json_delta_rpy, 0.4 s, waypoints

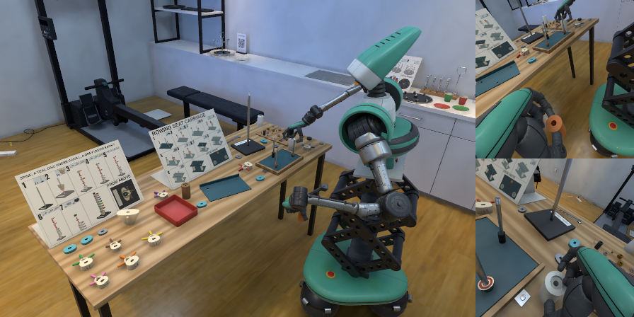R 479 -246 53, -2 33 -94, 100 9 1, 33, tips 15 14 109, 15 79 110, 6 44 73, -10 40 66, -22 39 60. L 208 400 77, -24 -25 -94, -71 71 0, 12, tips 17 -28 107, 18 -64 109, 6 -45 63, -10 -43 56, -22 -42 51. Base. Camera -54 1468 940, 40 -77 -49, -89 -46 1

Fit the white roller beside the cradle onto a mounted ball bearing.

{"right": {"position": {"x": -0.5, "y": -0.2, "z": -1.8}, "rotation": {"roll": 0.1, "pitch": 0.2, "yaw": 0.0}, "grip": 0.22, "thumb": {"thumb_x": 1.7, "thumb_y": 8.5, "thumb_z": -3.3}, "index": {"index_x": 1.8, "index_y": -8.5, "index_z": -2.2}, "middle": {"middle_x": 0.0, "middle_y": 0.2, "middle_z": 1.2}, "ring": {"ring_x": 0.0, "ring_y": 0.1, "ring_z": -0.4}, "little": {"little_x": 0.2, "little_y": -0.1, "little_z": 0.0}}, "left": {"position": {"x": 0.2, "y": -0.2, "z": 0.2}, "grip": 0.00, "thumb": {"thumb_x": 0.1, "thumb_y": -6.8, "thumb_z": -3.2}, "index": {"index_x": 1.2, "index_y": 9.2, "index_z": -4.2}, "middle": {"middle_x": 0.0, "middle_y": 0.7, "middle_z": -0.2}, "ring": {"ring_x": -0.3, "ring_y": 0.6, "ring_z": -0.3}, "little": {"little_x": 0.3, "little_y": 0.0, "little_z": -0.1}}, "base": {"forward": 0.0, "left": 0.1, "turn_left": 0.0}}
